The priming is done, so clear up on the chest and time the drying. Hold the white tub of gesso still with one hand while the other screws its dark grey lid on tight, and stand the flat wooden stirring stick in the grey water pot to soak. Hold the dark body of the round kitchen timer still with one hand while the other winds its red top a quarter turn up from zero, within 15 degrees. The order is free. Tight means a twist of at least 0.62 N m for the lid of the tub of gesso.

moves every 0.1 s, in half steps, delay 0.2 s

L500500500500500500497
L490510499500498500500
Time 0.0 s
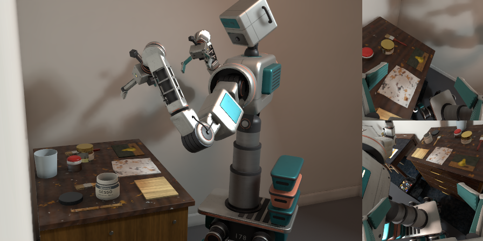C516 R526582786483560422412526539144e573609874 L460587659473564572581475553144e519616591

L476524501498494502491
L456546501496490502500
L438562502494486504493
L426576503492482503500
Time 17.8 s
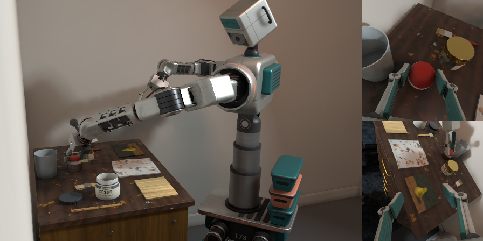C516 R463627745465571439414450492090e541589848 L389664661459571558582500558070e492587603

R500498500 L502490496500498500500
L507470490498494498500
L511444481496490496504
L516426471494486494500
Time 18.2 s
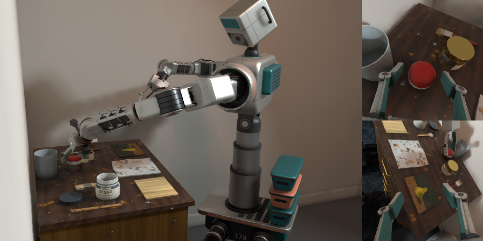C516 R463626745465571438414450492090e541589848 L389663660459571557581500559089e493586603

L519426455493482492507
L520446435493480492500
L519474415493478492500
L519506395493478490500
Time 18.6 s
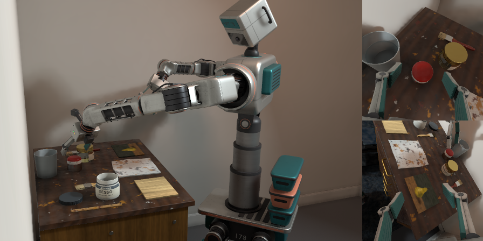C516 R463626745465570438414450492090e541589848 L392650653456575550575499567096e500582596

L517526385493480490505
L518538379493480490500
L518540377493480492500
L518542375493478492500
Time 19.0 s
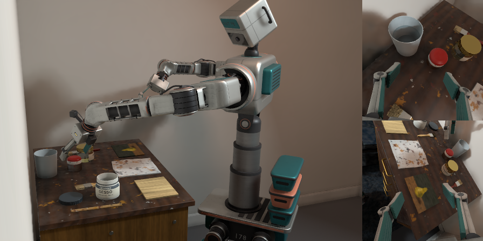C516 R463626745465570438414450492090e541589848 L395652637455579542566498575101e505584592

L518542375493478492504
L520542377491478489500
L518542379491478489500
L517540381491480491503
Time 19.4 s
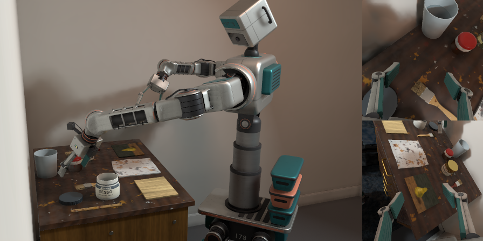C516 R463626745465570438414450492090e541589848 L399659615454583533556498583105e510586589

L517536391493482492500
L514530409494484494500
L510522434494488496500
L504512464
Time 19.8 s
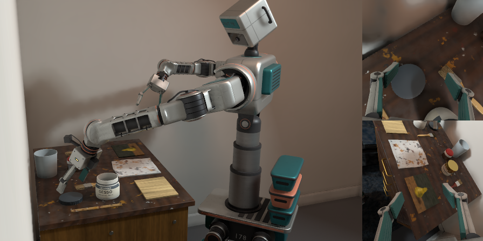C516 R463626745465571439414450492090e541589848 L402666594456586524546499589108e512587588

hold
hold
L500500500
hold
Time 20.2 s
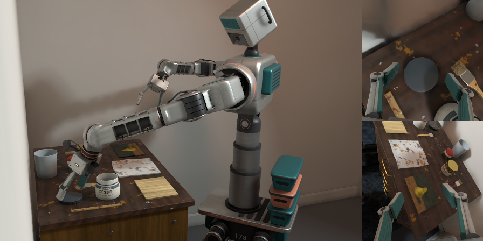C516 R463626745465571439414450492090e541589848 L403668588456588520542500591108e512587588

L500502500
L498510502
L496518502
L494520504
L496520504
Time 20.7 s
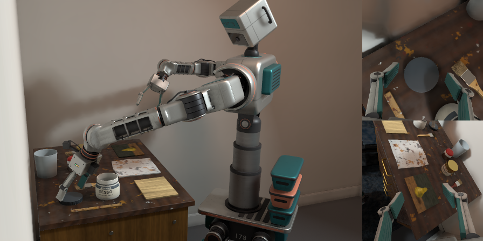C516 R463626745465571439414450492090e541589848 L403669588456587520542500591108e511587588

L496520502
L498516502
hold
L500504500
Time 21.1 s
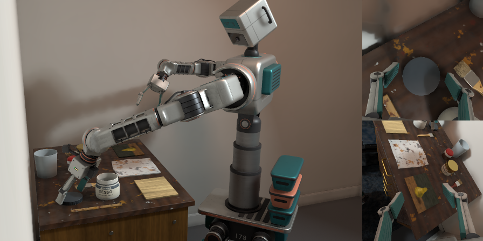C516 R463626745465571439414450492090e541589848 L402673589456587520542500591108e509587590

hold
L500500500500500500460
L500500500500500500460
L500500500500500500460
L500500500500500500460
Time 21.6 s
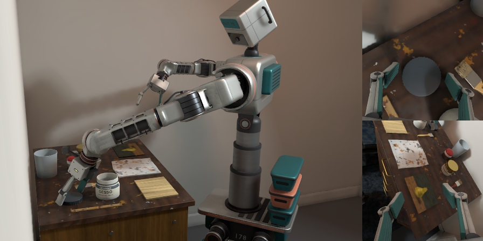C516 R463626745465571439414450492090e541589848 L402674589456587520542500591107e509587590

L500500500500500500490
L500500500500500500490
L500490500500500500490
L502472500500502500500
L506450502500506500500
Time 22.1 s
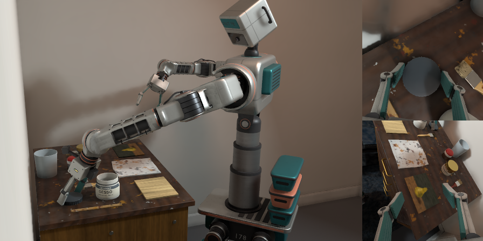C516 R463626745465571439414450492090e541589848 L402674589456588520542500591084e509587590

L514430505500510500500
L527418510500512500500
L543414515502514498500
L559420520502516498500
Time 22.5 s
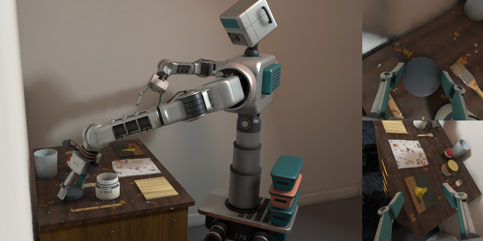C516 R463626745465571438414450492090e541589848 L403665589457587522546501589084e514587587

L569432522502516498500
L571448524500514500500
L565466522500512500500e559520480
L551480517e547516485
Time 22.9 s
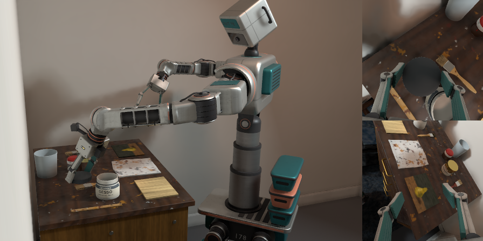C516 R463626745465570438414450492090e541589848 L412652592458587525552500585084e523588582

hold
L512498505
hold
hold
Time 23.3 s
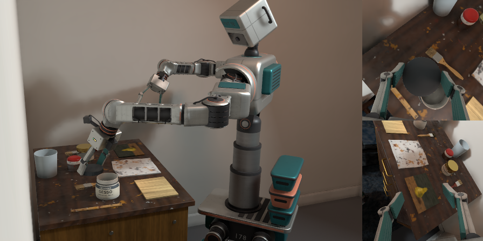C516 R463626745465571438414450492090e541590848 L421647595459587527557501582084e532590579

hold
L516502505
L535506512
L553512517
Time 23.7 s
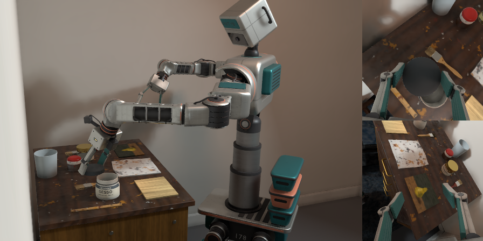C516 R463626745465571438414450492090e541589848 L422647595460587527557500582084e532590579

L561518518
L553526515
L539530512502502498500
L524530507e516514499
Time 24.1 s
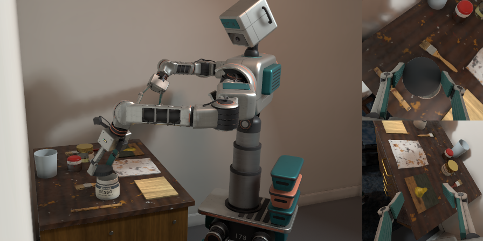C516 R463626745465570438414450492090e541589848 L430650598459587527556501583084e540592578

L510528505
L502524500
L500520500
L500512500
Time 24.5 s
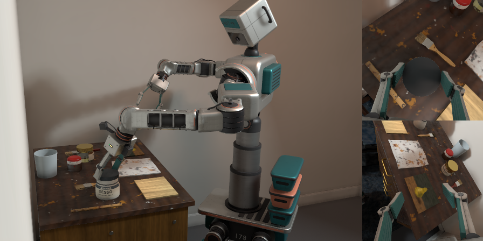C516 R463626745465571438414450492090e541589848 L434655600460587528557500582084e545594577

hold
hold
hold
L500504500500500498530
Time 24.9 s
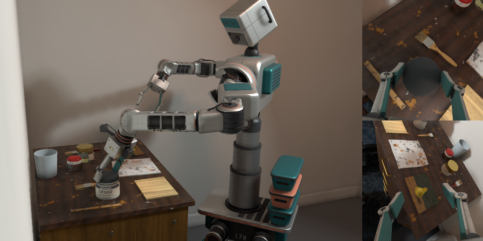C516 R463626745465571438414450492090e541589848 L434656600460587528557500582084e545594577

hold
hold
hold
L500498500500500502500
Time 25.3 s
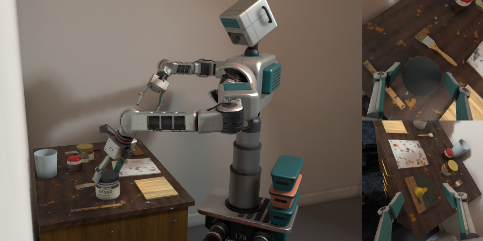C516 R463626745465571439414450492090e541589848 L434657600461588528557500582112e545594577

L500502500506502506500
L500508500511506511500
L500514498517510517500
L500518500521514521500
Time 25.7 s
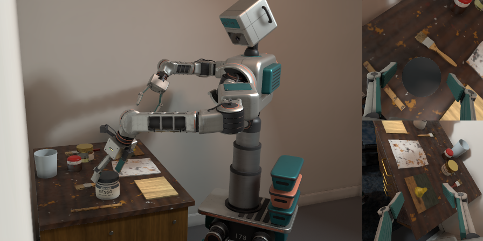C516 R463626745465571438414450492090e541589848 L434657600459586529558500582114e545595577

L500520500524516526500
L502522500528516528500
L502522500528516528500e519566513
L500524500528516528500
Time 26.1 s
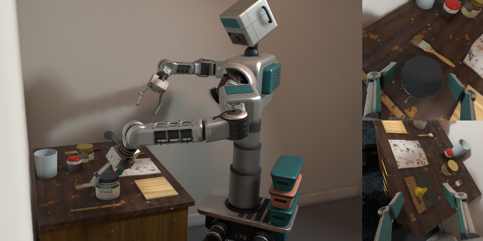C516 R463626745465571438414450492090e541589848 L435661600451574546566497575114e550602578

L500522500528516528500
L500524500530516528500
L502522500528516530500
L502522500528516530500
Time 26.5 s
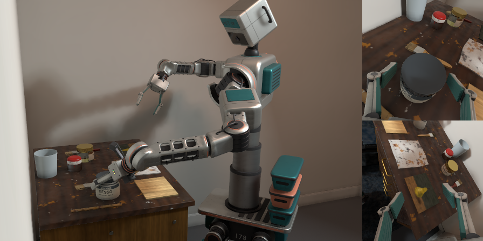C516 R463626745465571439414450492090e541589848 L435665599445556563574496568114e551614581

L500520502524516526500
L498520504521514521500
L496516504515510517500
L498512504509506511500
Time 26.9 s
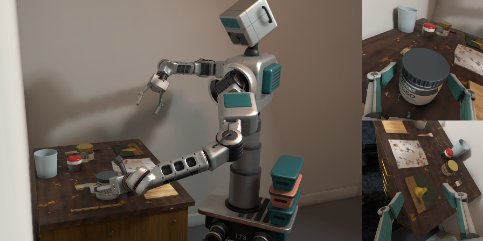C516 R463626745465571439414450492090e541589848 L435669600445536575580499560114e545622585

L498506504506502506500
hold
L500502500
L500500500500500498460
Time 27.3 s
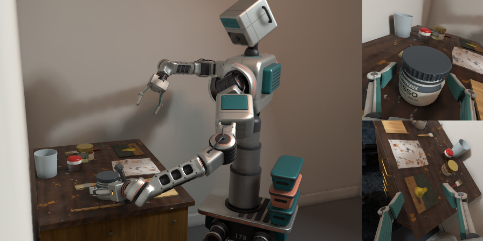C516 R463626745465571439414450492090e541589848 L434670600445529578582500558114e541625587

L500500500500500498460
L500500500500500500460
L500500500500500500460
L500500500500500500460
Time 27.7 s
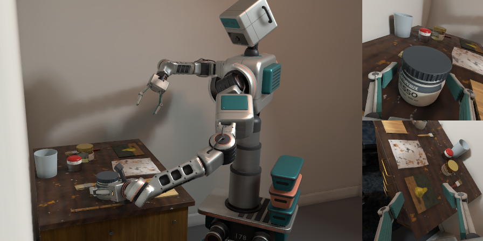C516 R463626745465571439414450492090e541589848 L434670600445529578582500558103e541625587

L500500500500500500490
L500498500500500500490
L500484500500500500490
L500464500
L500440500
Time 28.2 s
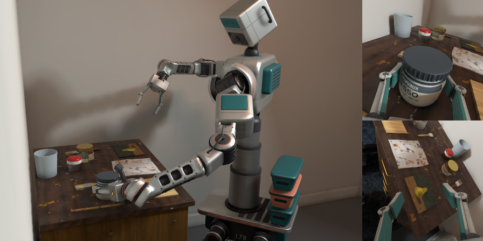C516 R463626745465571438414450492090e541589848 L434670600445529578582500558087e541625587

L502428500
L502430500e521480487
L500440500
L500462500
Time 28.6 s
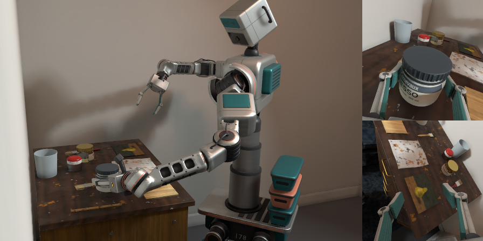C516 R463626745465570438414450492090e541589848 L434660600445530578582500558087e544622585

L500480500
hold
hold
hold
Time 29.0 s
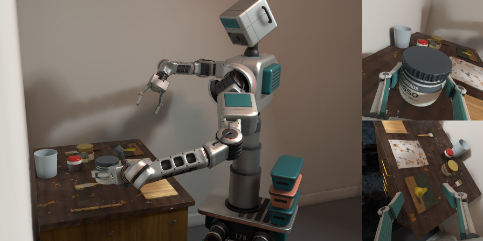C516 R463626745465571438414450492090e541589848 L434654600445529578582500558087e546619584

L507490522500502500500
L513478547500504500500
L521466575500506500500
L528456594500508500500e546506499
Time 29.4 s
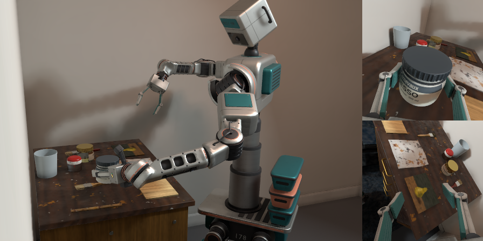C516 R462626745465571439414450492090e541589848 L435653604446529579582500557087e548620583

L531450608500510500500e546508501
L533448614500510500500
L535446618502510500500
L535448618502512500500
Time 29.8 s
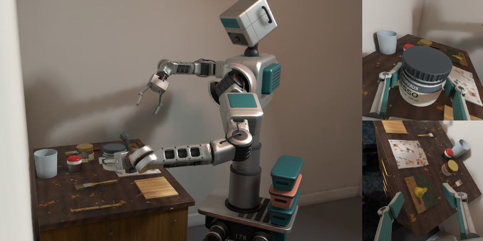C516 R463626745465571438414450492090e541589848 L440645621449530581585500553087e556621583

L535454620502512502500e516502501
L533466620500512502500e506506502
L530482624500512500500e498508504
R500500500502500500504 L530496624502512500500e488506503
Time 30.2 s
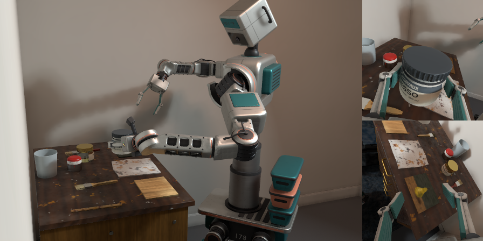C516 R463626745465571439414450492090e541589848 L446637643455530584588500547087e560620583

R502500502508498500500 L528508626502514500500e478506503
R504500506516494499514 L528518628500514500500e470506502
R505500508524492497500 L526520628500514500500e460502502
R507498510530492498500 L527520622500512500500e456500503
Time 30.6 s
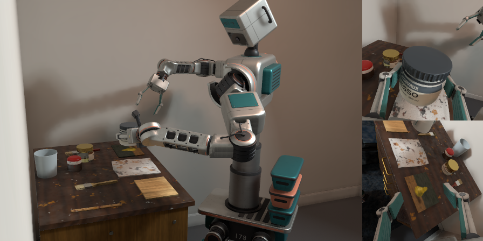C516 R463626745465572440414450490098e541588847 L450637662460529587591500541087e558621583

R505498508522494499500e489472481 L519514583500508500500
Re493510488
R502500502504498498500e495532492 L503504512500502500500
R502500504510496499500e495512490 L504506526500504500500
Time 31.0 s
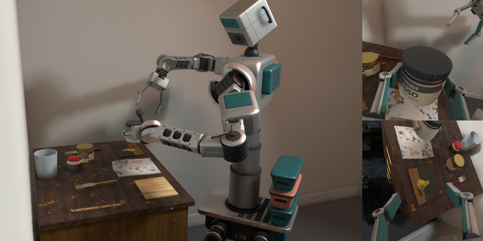C516 R464626747468581450414453479105e539582844 L454640682466529589594500535087e551621584

R504502506518494497500 L511510553500506500500e462476494
R503498508524492497500 L514510573500508502500e429418480
R505498510524492495500 L517512579500508502500e405376476
R507498510524490495500 L517516579500508500500e390370489
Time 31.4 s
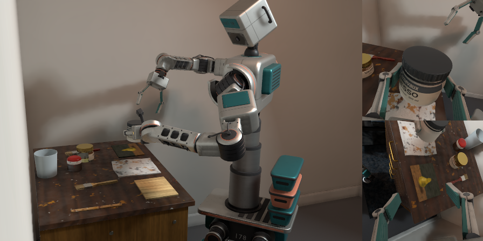C516 R464626748471585456414456472105e537581841 L455642689469529591595500532087e545616583

R507498510522490493500 L515518577500508498500e389392507
R507498508522490493500 L514516573e394414522
R505498508520490493500 L514516567498506500500e404430528
R505498508518490493500 L514514565498506500500e412444535
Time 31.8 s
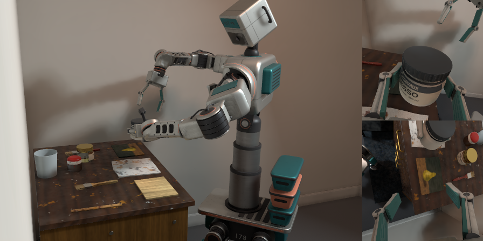C516 R465626749475591466415463463105e536575837 L458644701473528592596500528087e531600581

R505498508516492493500 L512512561498506500500e417454539
R505498508518492493500 L512514563500506500500e419462545
R505500508521490491500e497480476 L514514569500508500500e421480547
R507498508521486489500e491468455 L515516579500508500500e425498551
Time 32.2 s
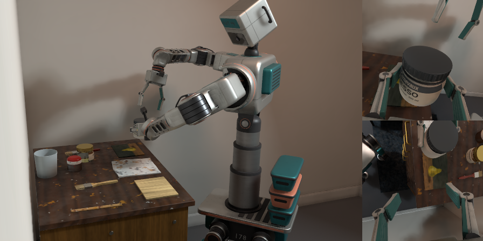C516 R466625751481595475416471454105e534569831 L460646713477529593597500524087e515589586

R507498508521486489500 L517516585500508500500
R505500508519486489500 L519514583500508500500
R504500506517488489500 L516510569500506500500
R506500506515490491500 L514508563500506500500
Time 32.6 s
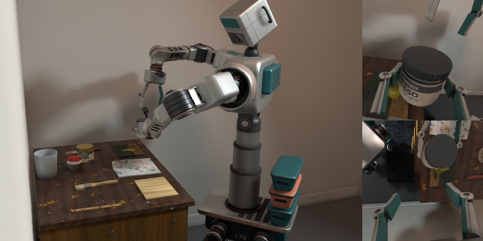C516 R467625752488598485419482445105e533564825 L462649727482529594598500519087e501587595

R506502506515488491500 L514510565500506500500
R506512506515482489500 L515512581502508500500
R504522506515478489500 L520514595502510500500
R504532504510476493500e490516473 L518514593500510500500
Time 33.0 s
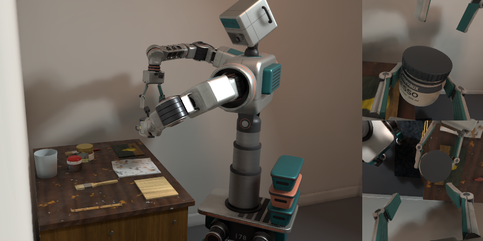C516 R468625754495600494422492438105e532560818 L465651739486530594599500515087e494596602

R502532504506480496500e491526489 L513512575
R502522502e492524498 L507506545500504502500
R500510500502494500500e496514498 Le493512516
R500502498
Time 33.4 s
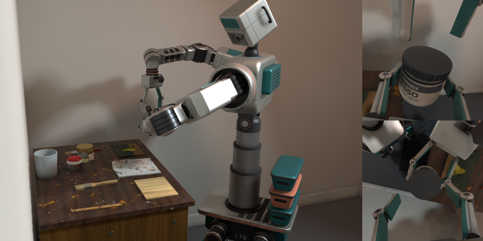C516 R469631755500600499431500427105e530563812 L468654755491530595600500509087e488610613

L500498500
hold
hold
R500512500
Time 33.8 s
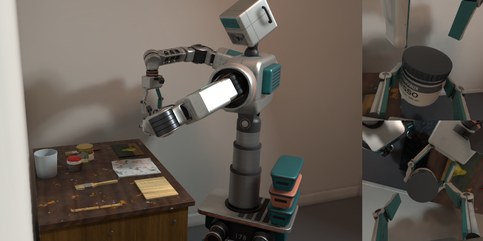C516 R469631755500600500432500427105e530564812 L468654756492529595600500509087e488610614

R500526500
R500540500
R500544500
R502540500
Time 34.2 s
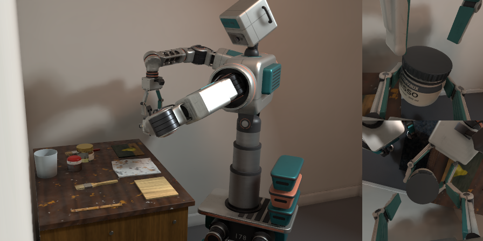C516 R468635755500600500432500426105e530566813 L468654756492529595600500509087e488610614

R502532500
R500518500
hold
hold
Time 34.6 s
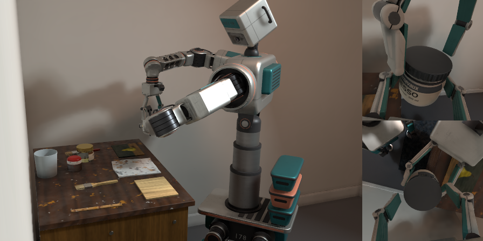C516 R469641755500600500432500426105e529569813 L468654756492529595600500509087e488610614

R500500500500500500460
R500500500500500500460
R500500500500500500460
R500500500500500500460
R500500500500500500460
